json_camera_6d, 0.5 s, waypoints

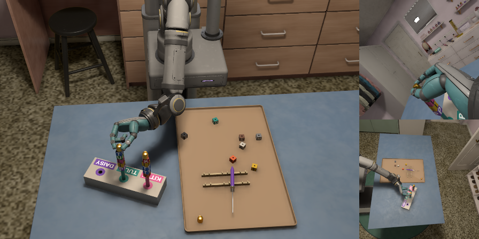R -157 70 1099, -16 73 -67, -99 -13 11, 3, tips 12 28 104, 14 50 105, 5 37 56. Base. Camera 1852, 0 -70 -71
{"arm": {"position": [-0.157, 0.070, 1.099], "rotation": [0.007, -0.675, -0.738, -0.986, -0.126, 0.106], "gripper": 0.003, "thumb": [0.012, 0.028, 0.104], "index": [0.014, 0.050, 0.105], "middle": [0.005, 0.037, 0.056]}, "base": [0.000, 0.000, 0.000]}

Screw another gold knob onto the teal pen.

{"arm": {"position": [-0.155, 0.071, 1.103], "rotation": [-0.015, -0.669, -0.743, -0.908, -0.301, 0.290], "gripper": 0.000, "thumb": [0.014, 0.034, 0.103], "index": [0.015, 0.043, 0.103], "middle": [0.005, 0.037, 0.054]}, "base": [0.000, 0.000, 0.000]}
